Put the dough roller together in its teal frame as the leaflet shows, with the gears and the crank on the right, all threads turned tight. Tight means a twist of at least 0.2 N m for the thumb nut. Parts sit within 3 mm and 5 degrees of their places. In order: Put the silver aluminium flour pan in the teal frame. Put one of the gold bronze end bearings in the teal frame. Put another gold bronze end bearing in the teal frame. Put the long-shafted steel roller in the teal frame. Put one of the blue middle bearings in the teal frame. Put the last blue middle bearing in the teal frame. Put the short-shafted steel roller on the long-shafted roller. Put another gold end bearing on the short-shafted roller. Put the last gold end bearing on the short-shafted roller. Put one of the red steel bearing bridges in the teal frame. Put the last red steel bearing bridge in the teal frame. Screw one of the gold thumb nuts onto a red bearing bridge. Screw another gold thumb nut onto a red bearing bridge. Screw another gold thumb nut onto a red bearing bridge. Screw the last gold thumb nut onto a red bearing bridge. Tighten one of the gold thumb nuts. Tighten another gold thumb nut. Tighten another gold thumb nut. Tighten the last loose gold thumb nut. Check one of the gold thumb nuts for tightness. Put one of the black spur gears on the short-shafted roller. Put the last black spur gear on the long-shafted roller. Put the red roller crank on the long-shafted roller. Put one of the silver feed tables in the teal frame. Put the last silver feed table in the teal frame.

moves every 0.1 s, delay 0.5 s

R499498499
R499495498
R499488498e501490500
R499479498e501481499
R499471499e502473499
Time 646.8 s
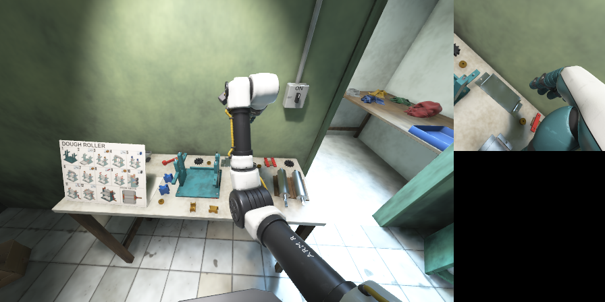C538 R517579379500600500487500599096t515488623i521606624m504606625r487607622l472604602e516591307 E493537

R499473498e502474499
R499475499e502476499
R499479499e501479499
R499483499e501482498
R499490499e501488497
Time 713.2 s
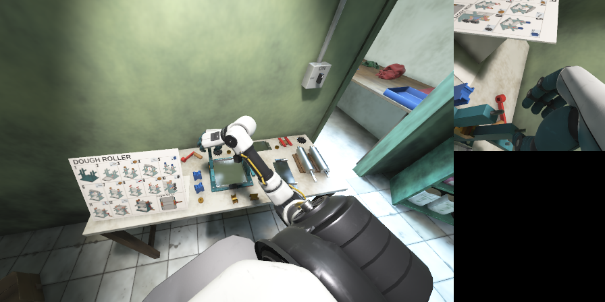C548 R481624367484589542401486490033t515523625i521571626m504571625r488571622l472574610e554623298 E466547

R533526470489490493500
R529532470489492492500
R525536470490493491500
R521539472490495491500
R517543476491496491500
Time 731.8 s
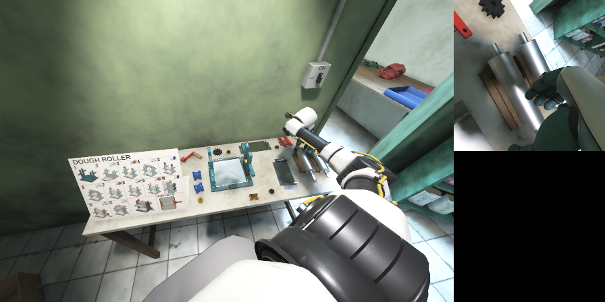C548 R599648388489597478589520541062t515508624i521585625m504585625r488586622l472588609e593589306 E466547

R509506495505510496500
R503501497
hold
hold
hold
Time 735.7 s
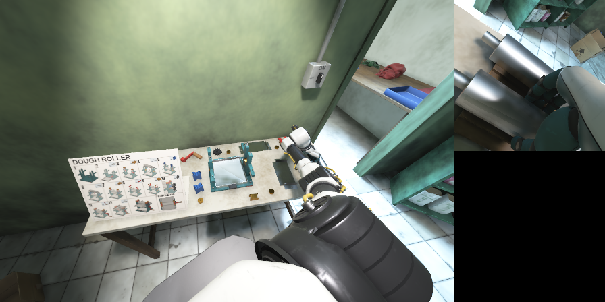C548 R613671391500600500600500505041t515519624i520575625m503576625r487576622l473571609e572605311 E466547

R480454505499489500500
R468454507498486500500t499533490
R458457507498483500500
R453461506497482500500
R450467504497481501500
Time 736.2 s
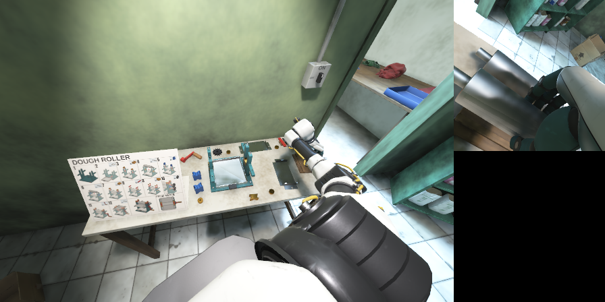C548 R612657391500600499600500509041t516519624i520575626m504575625r487575621l473570609e582600307 E466547

R449471503498481501500
R450475501499481501500
R451477499499481501500
R452478497499480502500
R453480495499480502500
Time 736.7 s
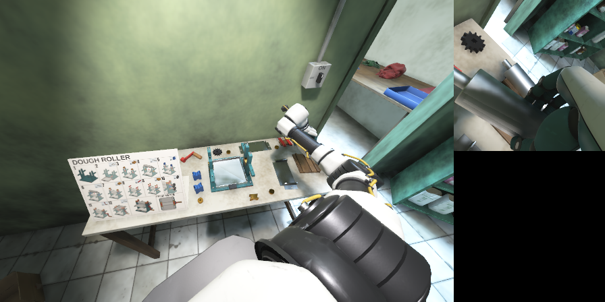C548 R593638394501600495593501536041t515518624i520575626m504575626r487575621l473570609e588593307 E466547

R455482493500480502500
R455483492500480502500
R456483491500481502500
R456484490500481502500
R457484489501480501500
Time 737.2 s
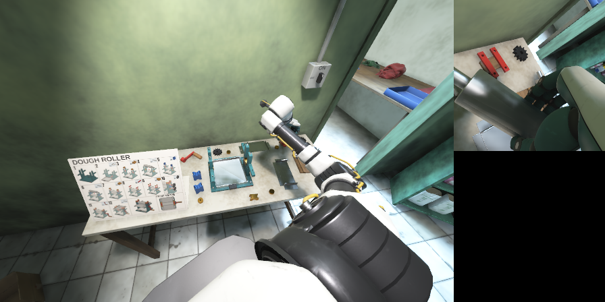C548 R568627394501600493575504566041t515518624i520575626m504575626r487575621l473570609e582598309 E466547

R458485488501480501500
R457486486502480502500t499533490i500481495l499499500
R457487484502481502500
R456488482502481501500
R455489481501481501500
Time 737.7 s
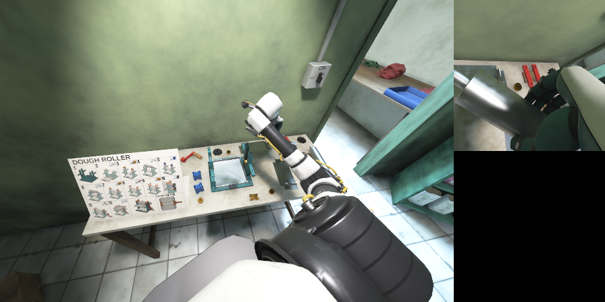C548 R546621390501600493548505588041t515518624i520575626m504575626r487575621l473570609e574605309 E466547

R454491479501481501500
R454495477502481501500
R460504477502482501500
R468514480502485501500
R482521487501490500500t499533490l501500500
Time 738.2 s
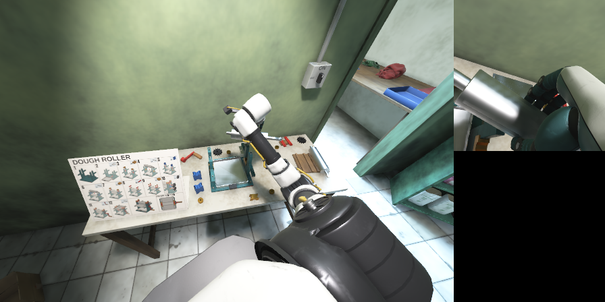C548 R524617383501600497515503599041t515518624i521575626m504575626r487575621l472570609e560614308 E466547

R493521493
R499512498500498500500
R500503499l500498500
hold
hold
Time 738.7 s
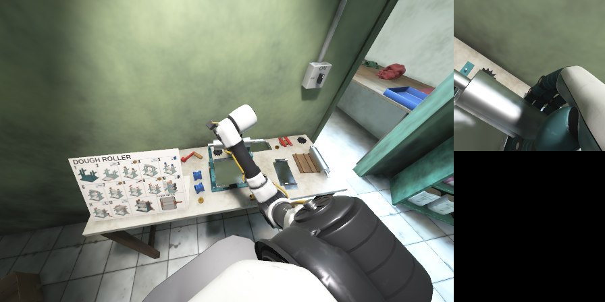C548 R505621373501600500484500599041t515518624i521574626m504575626r487575621l472570609e541625300 E466547

hold
R499500498500501501500
R499506498
R499514498500501500500
R499517499
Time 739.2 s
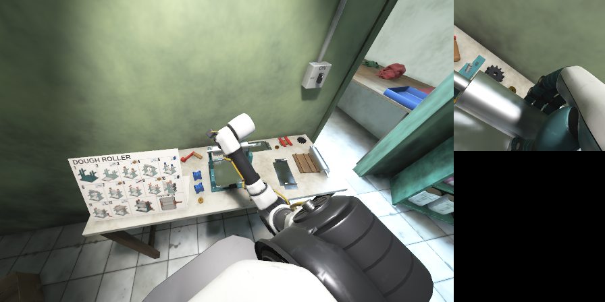C548 R504627373501600500481500598041t514518624i521574626m504575626r487575621l472570609e541627295 E466547

R499520498
R500519498
R500520498
R500520499
R499520499
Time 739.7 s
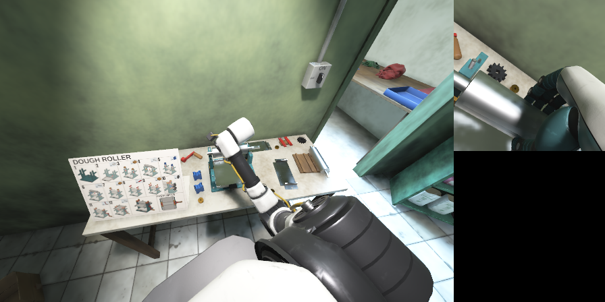C548 R504632373500600500482500598041t514518624i521574626m504575626r487575621l472570609e542628293 E466547

R499518498
R499514498
R500509498t501533490l500499500
R500504499
R500502498
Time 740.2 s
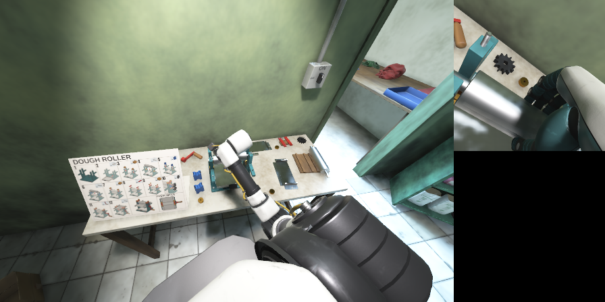C548 R504645373500600500483500598041t514518624i521574626m504575626r487575621l472570609e543631286 E466547

R499500498
hold
hold
R500496499500500500500
hold
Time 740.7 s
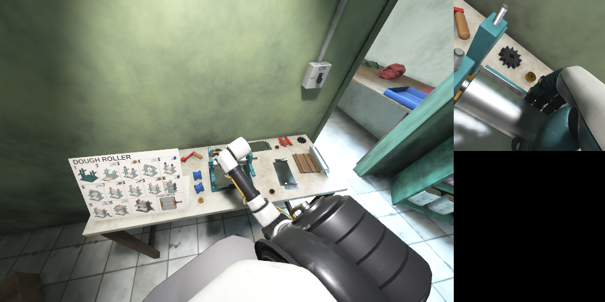C548 R504652373500600500483500598041t514518624i521574625m504575626r487575621l472570609e544632283 E466547

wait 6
R499498499t501524494i500487497m500492498r500498500
Rt500507499i500496499m500498499r500499500l500499500
Rt500499500i500501500m500501500r500501500l500501500
Rt500497500i500504500m500504500r500504500l500504500
R500498498t500495500i500505500m500505500r500506500l500506500
Rt501490500i500512500m500511500r500510500l501514500
Rt501493500i500507500m500506500r500506500l501511500
Rt501497500
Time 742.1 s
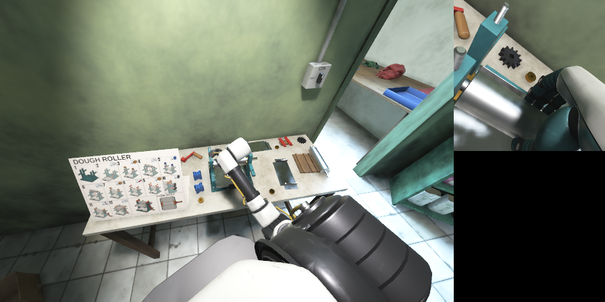C548 R504653373500600500483500598042t514517624i521575625m504575626r487575622l472570609e543632283 E466547

R499498499i500499500l499504500
R499493499t500501500l499503500
R499484499t500501500
R499470499
R499462499
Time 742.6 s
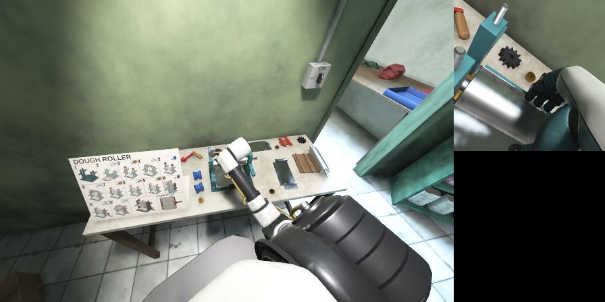C548 R504652373500600500483500598062t514508625i521585626m504585626r487585622l473583610e544632283 E466547

R499472499
R499488499
hold
hold
hold
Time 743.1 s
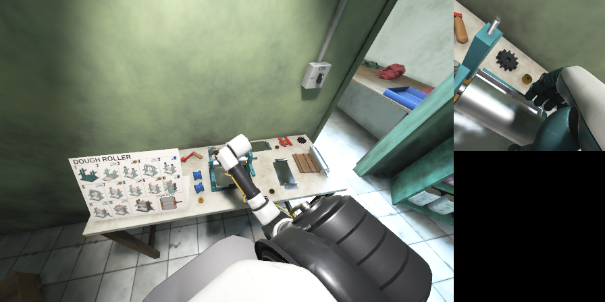C548 R504646373500600500483500598061t515509625i521584626m504585626r487585622l473587609e544631285 E466547

hold
hold
R499499500
hold
R500499500
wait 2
R498496499i500499500m500498500r500499500l500499500
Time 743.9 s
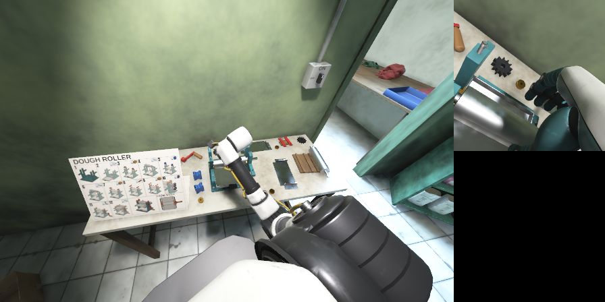C548 R504640373500600500483500598061t515509625i521584626m504585626r487585622l473587609e543630288 E466547

R497480501500498500500t500510500i500490500m500495500r500495500l500490500
R495463502501496500500m500495500
R494453504501496500500t500504500i500495500m500494500r500495500l500497500
R493456504501496500500t500503500i500497500m500494500r500495500l500498500
R495471502i500497499m500499499r500495500
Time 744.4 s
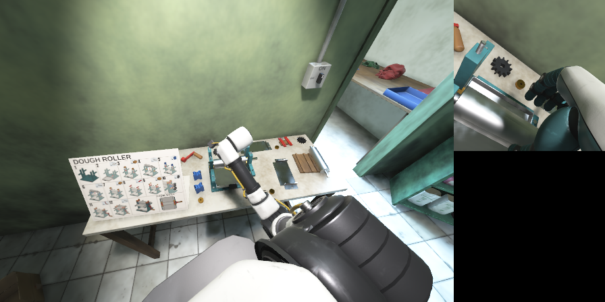C548 R504640373500600500483500598061t515509625i521584626m504585626r487585622l473587609e543630288 E466547

R498488500t501513498i500492499m500498499
Rt500505499i500497499m500497499
Rt501512497i500495499m500494499
Rt500495501i500504501m500499501
B501504500
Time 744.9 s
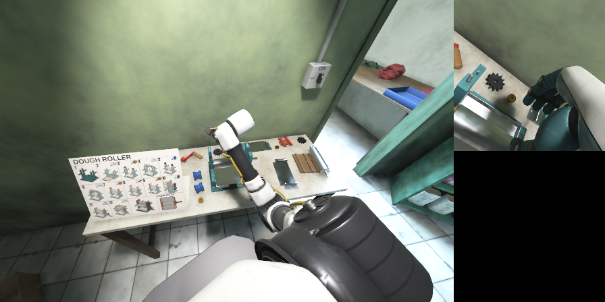C548 R502622375500600502477498597044t515517625i521575626m504576626r487578622l473579610e539626298 E466547

B502515500
B504530500
B507543500
Rt500499500 B508552500
B508555500
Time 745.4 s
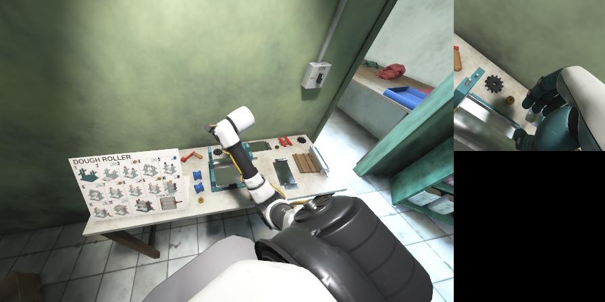C548 R502621375500600501477499597032t516525623i521571625m504573625r487575622l473577610e539625299 E466547

B508552499
B507542499
B505529500
B502513500
hold
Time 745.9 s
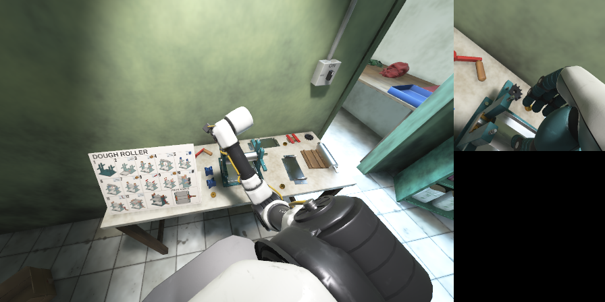C548 R501621374500600502477498597039t515520625i521574626m504574626r487575622l473577610e539626300 E466547

hold
hold
R496497497500499500500
R494497496
hold
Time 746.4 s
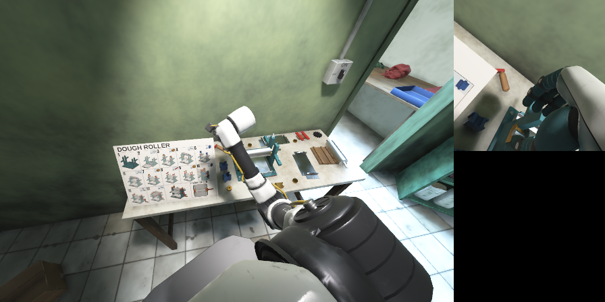C547 R504621376501600502477499597040t515519625i521574626m504574626r487575622l473577610e542625301 E466547

hold
hold
R496519503501497500500
R489540506502494501500
R487553507502492501500
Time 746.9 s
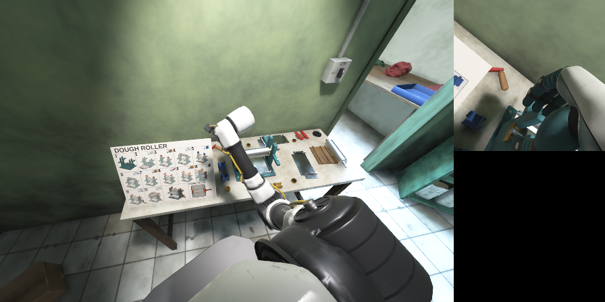C548 R502621375500600501476499597040t515519625i521574626m504574626r487575622l473577610e539625300 E466547

R488553506503491501500
R490554505503491501500
R492551504503493501500
R495534502502496501500
hold
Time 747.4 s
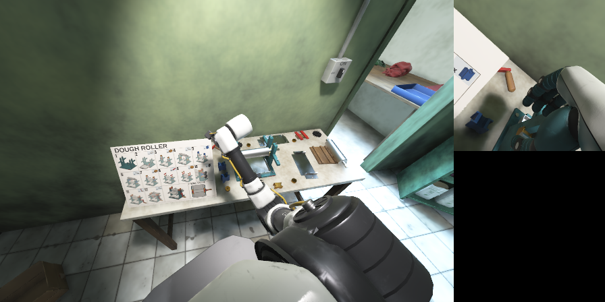C548 R499632377499600502471497596040t515519625i521574626m504574626r487575622l473577610e539627296 E466547

hold
hold
hold
R496511501
R493522503
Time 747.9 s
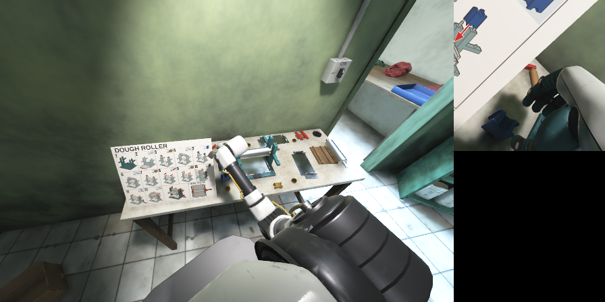C548 R495655380498600506460494591040t515519625i521574626m504574626r487575622l473577610e541631287 E466547

R494525503
R497521501501500500500
R499520499
R500518499
R500511499
hold
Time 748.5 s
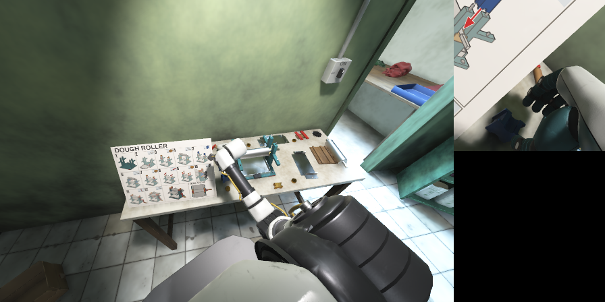C548 R494659380497600506460494591040t515519625i521574626m504574626r487575622l473577610e539631286 E466547

hold
hold
Rt501514500i501494501m500493501
hold
Ri500493501m500492501
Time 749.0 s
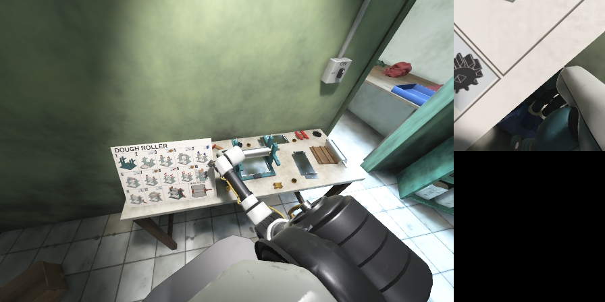C548 R494669381497600506460493591040t515519625i521574626m504574626r487575622l473577610e538632284 E466547

Ri499491499m500491499
Rt501504499i499490498m500492498
Rt501507499i499489498m501492498
Rt501512497m501489496
Rt501517495m501489496
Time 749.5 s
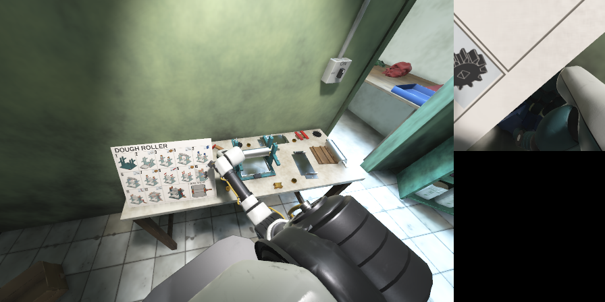C548 R494670381497600506460493591023t516531625i522569627m504569627r487575622l473577610e538632284 E466547

Rt501518495i500493498m501489495
Rt500521494m500488495
hold
hold
R499489499
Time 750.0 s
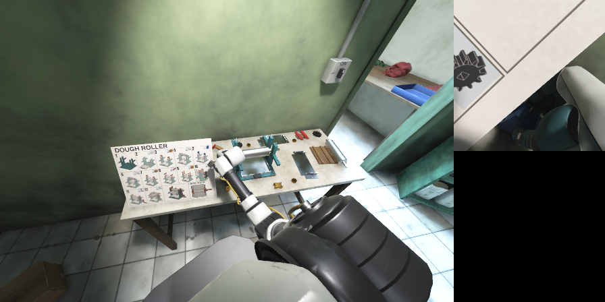C548 R494669381497600507460493591018t516529625i521564627m504561626r487575622l473577610e538632284 E466547

R499478499
R499471500499498499500
R500470500497495499500
R500465501495491499500
R500460501493487498500
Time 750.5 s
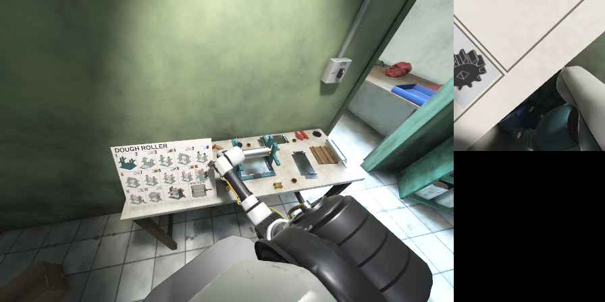C548 R494669381497600506460493591018t516530625i521564627m503561626r487575622l473577610e538632284 E466547

R501459501492484498500
R502461501493482499500
R503465501494482501500
R503468501495481502500
R504471501495481502500
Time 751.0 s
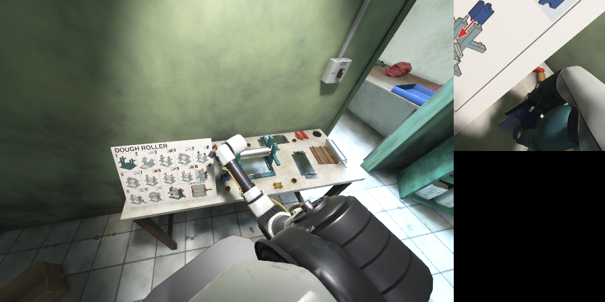C548 R494654381498600501452498588018t516530625i521564627m503561626r487575622l473577610e540630289 E466547

R505473501496481502500
R505475501497481502500
R505477500498481503500
R506478500499481504500
R508479501499481504500
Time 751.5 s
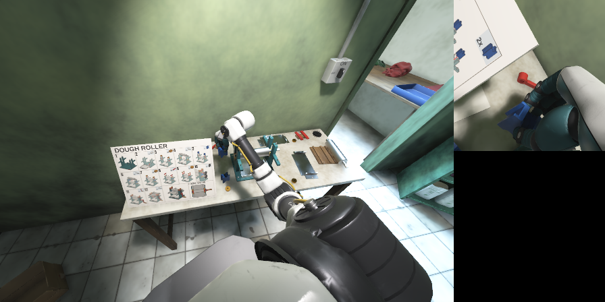C548 R495637381500600490427507568018t516530625i521564627m503561626r487575622l473577610e546621305 E466547

R509480501499481504500
R509482501500481504500
R511483501500481505500
R513484501501482506500
R516486501501482506500
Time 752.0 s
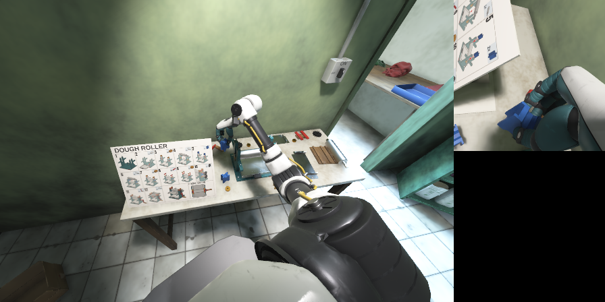C548 R498626382500599487408505539018t516530625i521564627m503561626r487575622l473577610e553611316 E466547

R518490500501482505500
R519494500501482506500
R519499500502483506500
R514509499501487504500
R507517498501492502500
